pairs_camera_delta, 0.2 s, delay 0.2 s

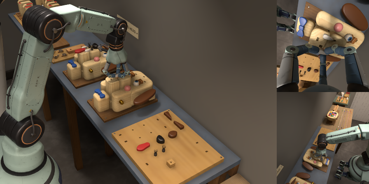R -94 -73 1446, 0 77 64, 89 -29 35, 14, tips 0 -19 132, 11 7 133, -10 6 133. Base. Camera 957, 2 -80 -59

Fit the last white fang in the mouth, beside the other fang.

position x=-1 y=+11 z=+8 rotation rx=-0.1 ry=+0.1 rz=-0.1 grip=-14 thumb thumb_x=+0 thumb_y=+5 thumb_z=-3 index index_x=-9 index_y=-4 index_z=-6 middle middle_x=+9 middle_y=-4 middle_z=-6 | base forward=+0 left=+0 turn_left=+0.0
